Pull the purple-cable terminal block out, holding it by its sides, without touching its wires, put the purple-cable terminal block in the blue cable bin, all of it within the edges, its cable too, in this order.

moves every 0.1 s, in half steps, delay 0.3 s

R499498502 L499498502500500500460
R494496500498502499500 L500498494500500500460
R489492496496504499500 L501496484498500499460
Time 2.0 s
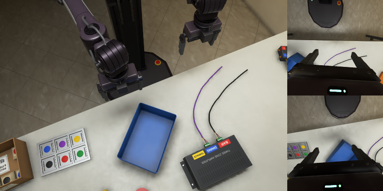C566 R472660322500600500595500532110e426615400 L539660368500600500595500532110e529611457

R475484492494508498500 L503490463496500499500e499510464
R460476488492514498500 L504486440494498498460e500514446
R447470483489518496500 L506482420492498498460
R438462478486520498500 L507478404490498497464
R432460477486522498500 L509474396490498497500
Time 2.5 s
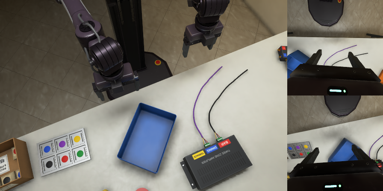C566 R468658321501600497596500527110e424615401 L539659361500600498595500532081e529613453

R432460477486522498500 L509474396490498497500
R433460479485522500500 L509476398489498496500
R431458479485522502500 L509476398489496496500
R431458479485524502500 L509476398490496497500
R432458477483524501500 L509474398490498497500
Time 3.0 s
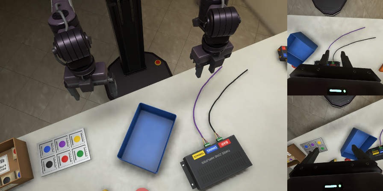C566 R451647314502599484600500508110e420615406 L542653333503599491594500534038e533615430

R437462480485520502500 L511474399489498496500
R444466485489518501500 L511476399489498496500
R458472487491514501500 L508478406490498497500
R473482492493510502500 L509480419490498497500
R486490498 L506484439492498498500
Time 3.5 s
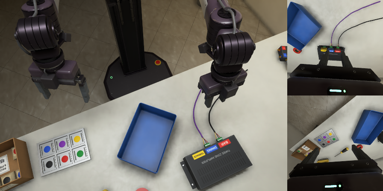C566 R432637308496595470599500487110e415614408 L544647304507598482593500537038e536609406

L506488462494500498500
L503492482
L501496496498500499500
hold
hold
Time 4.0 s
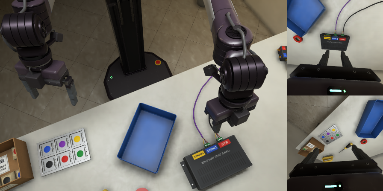C566 R427633306493594467598500481110e414614408 L546643286510597477593500538038e538600390

hold
hold
hold
R501498504 L502498507
hold
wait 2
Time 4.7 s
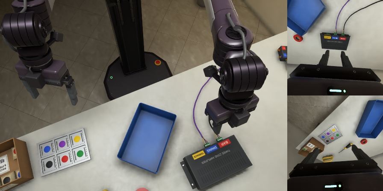C566 R427633306493594467598500481110e414614408 L546643286510597476593500538038e538599389

L501500503
R501506503e499508496 L501506503e501504496
R501516503e499520496 L501518503e501516496
R501528504e499532496 L501530503e501528496
R501540503e501538498 L501540503e501536496
R501550503e498540499 L501548503e499538497
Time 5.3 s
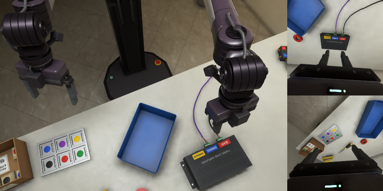C566 R427634306493594467598500481110e414614408 L546643286510597476593500538038e538600390

R501548503e498540499 L501548503e499538497
R499540502e499540497 L499542502e501538496
R499538504e501540496 L499538504e501538496
R501536504e501540496 L501534504e499538496
R501536503e499540496 L501534503e499536496
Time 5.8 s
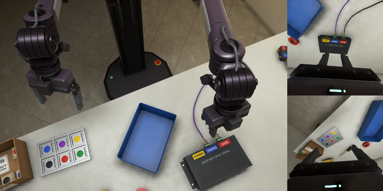C566 R427646306493594467598500481110e413624409 L546655286510597476593500538038e538610390

R501536503e499540496 L501538503e499536496
R501538503e499540496 L501540503e501536496
R501538503e499540496 L499538502e501536496
R499536502e499540496 L501534503e499536496
R499536502e499540496 L501534503e499536496
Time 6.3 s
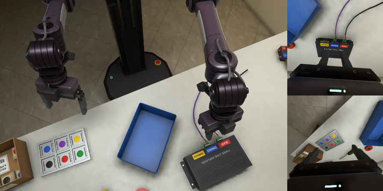C566 R427657307493594467598500481110e413635409 L546666286510597476593500538038e538621390

R501536503e501540496 L499536502e499536496
R501536503e501540496 L501536503e501536496
R501532503e500540494 L501532503e501536496
R499524502e500540492 L501524503e501536496
R499512502e500526492 L499512502e499520496
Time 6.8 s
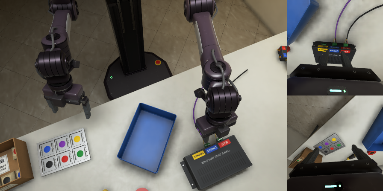C566 R427668307493594467598500481110e413646409 L546677286510597476593500538038e538632390

Re502508494
R501498503
L501500504
hold
L501500503500500500495
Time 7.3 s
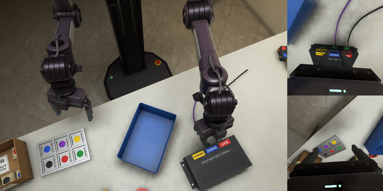C566 R427673306493594467598500481110e414654408 L546683286510597476593500538038e538639389

L501506503
L499514502
L500528500
L499542497
L501546498
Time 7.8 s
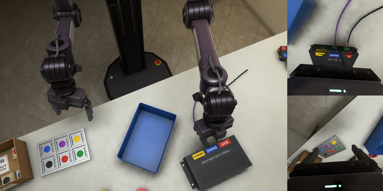C566 R427673306493594467598500481110e414654408 L546684286510597476593500538036e538639390

L500540500
L499528502
L499518502
L501508503
L501502503
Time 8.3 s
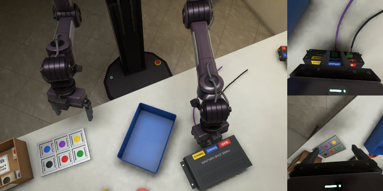C566 R427673306493594467598500481110e414654408 L546695285510597476593500538033e538639389

hold
L501498503500500500467
hold
hold
hold
hold
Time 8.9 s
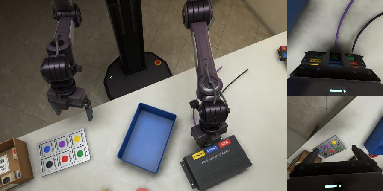C566 R427673307493594467598500481110e414654408 L546697285510597476593500538033e538639389

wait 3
L500500506
L500500508
L498500514
L496500520
L492498527
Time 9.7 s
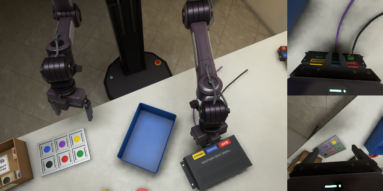C566 R427673306493594467598500481110e414654408 L546697285510597476593500538020e538639389

L489498534
L487498536
L490498532
hold
L500504500
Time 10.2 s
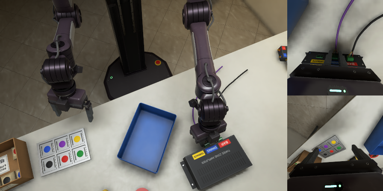C566 R427674306493594467598500481110e414653408 L545697287510596475593500538020e538642392

hold
hold
L501496504
hold
hold
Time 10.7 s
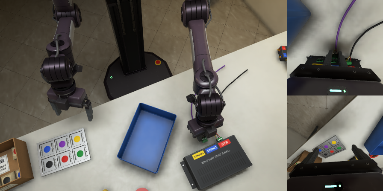C566 R427673306493594467598500481110e414654408 L544697291510597477593500538020e537643394

L501498504
hold
hold
L501496503
hold
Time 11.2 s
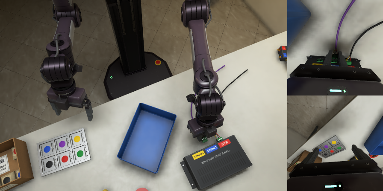C566 R427673307493594467598500481110e414654408 L544697291510597476593500538020e537643395

hold
Le512496495
Le521494494
Le521492494
Le519492491
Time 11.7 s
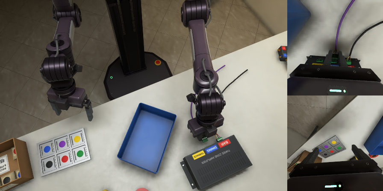C566 R427673307493594467598500481110e414654408 L544696291510597476593500538020e537643395

L499498502e518490489
Le518488489
L499486504
L498470508
L495444511498502499500
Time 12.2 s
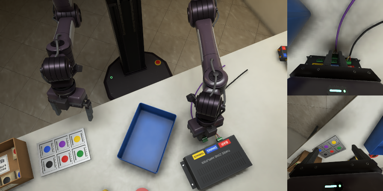C566 R427673307493594467598500481110e414654408 L544696291510597476593500538020e543642394

L490422512494504498500
L482408505487508496500
L473402498481514492500
L464400489475518492500
L458400481471520491500
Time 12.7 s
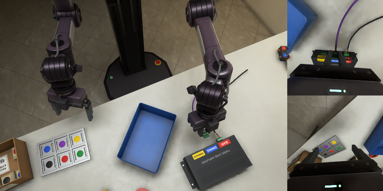C566 R427673307493594467598500481110e414654408 L542682293510596472593500536020e542643395

L454400479471520493500
L454398479470520495500
L454396479468520496500
L452396479468522496500
L452398479470522497500e508482475
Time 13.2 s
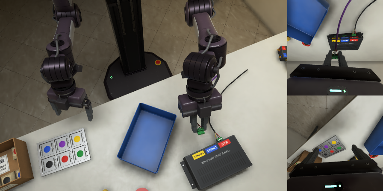C566 R427673306493594467598500481110e414654408 L531655288510585448598500519020e541644396

L452398479469520499500
L453396481468520501500
L451396483468522503500
L451394483468520503500
L450394485469520505500
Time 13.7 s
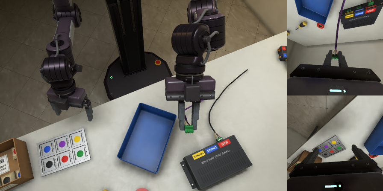C566 R427673306493594467598500481110e414654408 L517626282499565424600500499020e542640392

L450394485469522505500
L450396485469520507500
L452398485469520507500
L454404488470520508500e511470472
L457426491477516507500e515474478
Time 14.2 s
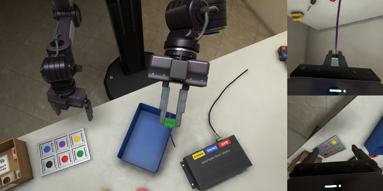C566 R427673306493594467598500481110e414654408 L503597276481540410598500479020e541635385

L458454493483512507500
L458478493491506503500
L460490494496502501500
L461496492
L461500492
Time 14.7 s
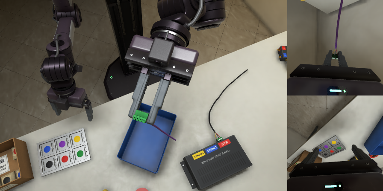C566 R427673306493594467598500481110e414654408 L490578272465518408594500465020e542628378

L463498493
L466498494
L474498496
L484498499
hold
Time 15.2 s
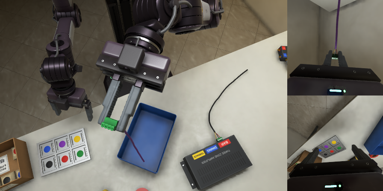C566 R427673306493594467598500481110e414654408 L479578269465517408593500464020e540625375

L501498504
hold
hold
hold
hold
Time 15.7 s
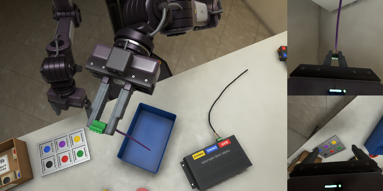C566 R427673306493594467598500481110e414654408 L476578268465517408593500464020e539623374

L501498503
L500498500
hold
hold
L503498505
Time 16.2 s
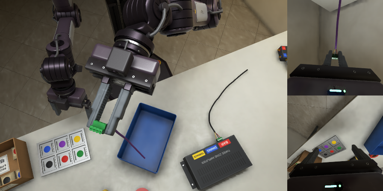C566 R427673306493594467598500481110e414654408 L476578268465517408593500465020e539623374

hold
hold
hold
hold
hold
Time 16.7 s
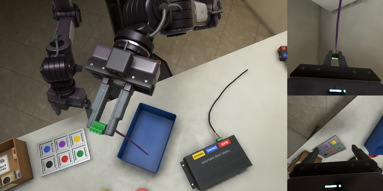C566 R427673306493594467598500481110e414654408 L476578268465517408593500464020e539623374

hold
hold
hold
hold
hold
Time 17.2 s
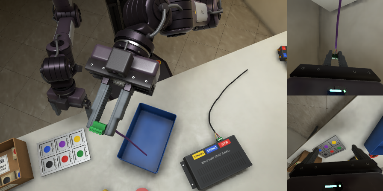C566 R427673306493594467598500481110e414654408 L476578268465517408593500464020e539623374

Le512490495
Le530478491
L501498503e542468488
Le544464486
L503504505e535470490
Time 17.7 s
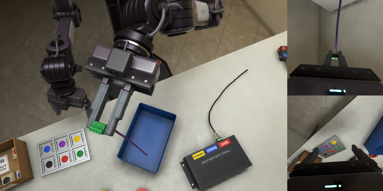C566 R427673306493594467598500481110e414654408 L475578268465517408593500465020e540623374

L502514507504500499500e515490498
L500534508507500498500
L497558510512500495500
L500578513516500495500
L503588518517500493500
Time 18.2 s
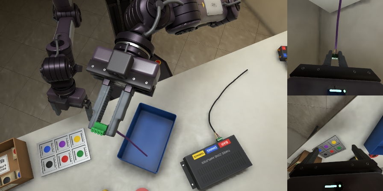C566 R427673306493594467598500481110e414654408 L476581268465519408594500465020e549616372

L508594521517500493500
L515596526514500496500e522530530
L520594529509500497500
L526592531507500498500
L525592533505500497500
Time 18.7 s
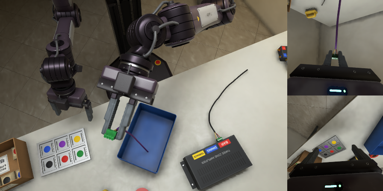C566 R427673306493594467598500481110e414653408 L476604272467535412594500465020e550623377

L525592533505500497500
L522592530509498497500
L516592522514496496500e512514523
L510592516519494493500e498508508
L504592508526490491500
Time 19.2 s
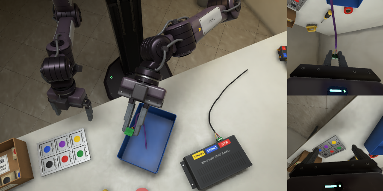C566 R427673307493594467598500481110e414653408 L483630280468541415594500465020e559632388

L497590503530488491500
L495590503532486491500
L495588503532486491500
L497584501532486491500
L500580500531486493500
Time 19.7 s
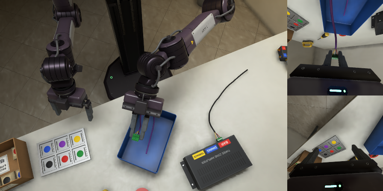C566 R427673306493594467598500481110e414654408 L484656282479562424596500473020e556635391

L500574500531486495500
L500568500530484497500
L499564497528484496500e444472464
L501558498526486498500e452466464
L502552501519490500500
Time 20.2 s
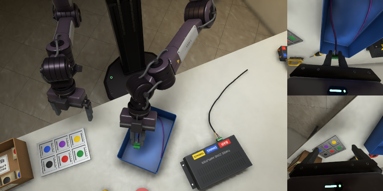C566 R427673306493594467598500481110e414654408 L483680282492583445599500487020e540636386

L501544503513494500500
L501532503
L501524503
L501516503
L501508503
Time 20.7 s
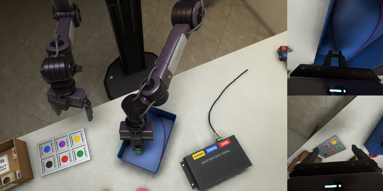C566 R427673306493594467598500481110e414653408 L483695281499592461600500497020e528630379

hold
hold
hold
L501498504500500500520
hold
hold
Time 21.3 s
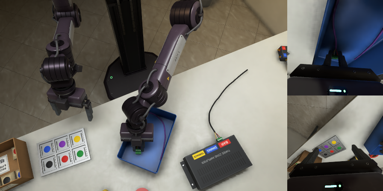C566 R427673306493594467598500481110e414653408 L483698281499592461600500497020e527629378

L501496503
hold
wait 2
L501488503
L501474503
L501452504
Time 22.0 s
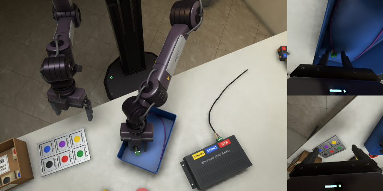C566 R427673306493594467598500481110e414654408 L483698281499592461600500497040e527629378

L501432504
L502418507
L503416509
L502446507e501488490
L499480504e507476479
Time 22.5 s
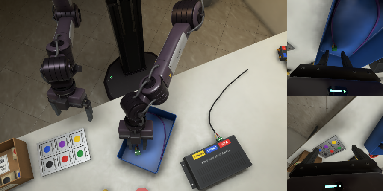C566 R427673306493594467598500481110e414653408 L483688281499592461600500497040e528630379

Le510474476
L503496503500500500540e511474478
L503470509500500500540e505480485
L501442517502500501540e494490494
L499442516500500500540e486498498
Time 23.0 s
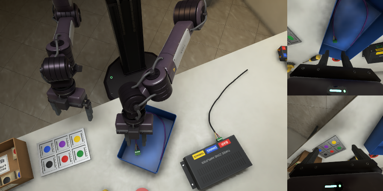C566 R427673306493594467598500481110e414654408 L483677282499592461600500497040e529627377

L500462513500500500540e488498498
L501482509502500501540
L501494504500500500540
L501500503500500500532
L501498503
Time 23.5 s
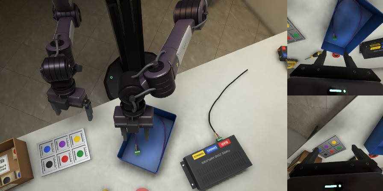C566 R427673307493594467598500481110e414654408 L483666284499592461600500497064e529626375

hold
hold
hold
hold
hold
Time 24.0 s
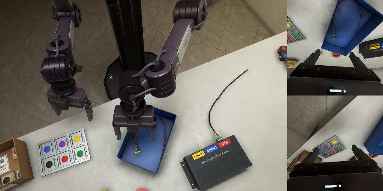C566 R427673306493594467598500481110e414654408 L483666285499592461600500497105e528626375

hold
hold
hold
hold
hold
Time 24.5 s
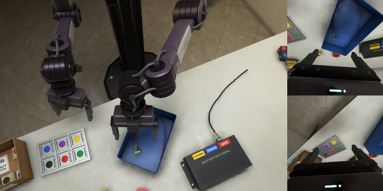C566 R427673306493594467598500481110e414654408 L483666285499592461600500497110e528626375

hold
hold
hold
hold
hold
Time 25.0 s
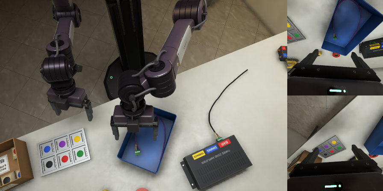C566 R427673306493594467598500481110e414654408 L483666285499592461600500497110e528626375

done
